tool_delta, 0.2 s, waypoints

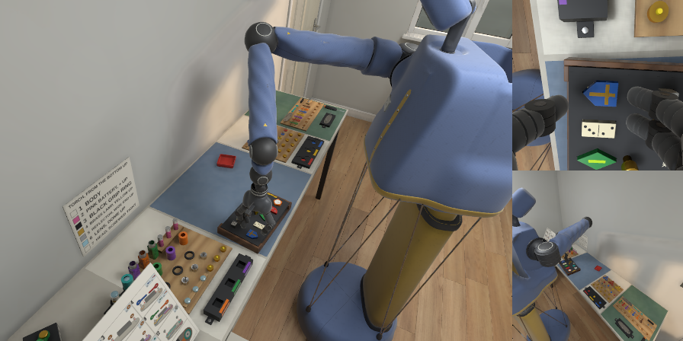R 68 986 862, -1 100 0, -86 0 51, 60, tips 0 -42 177, 15 40 178, -15 42 178. Base. Camera 1901, 5 63 77, 100 -7 0

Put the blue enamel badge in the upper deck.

R498486448500500500506t500496500i500503500m500502500 B500500500
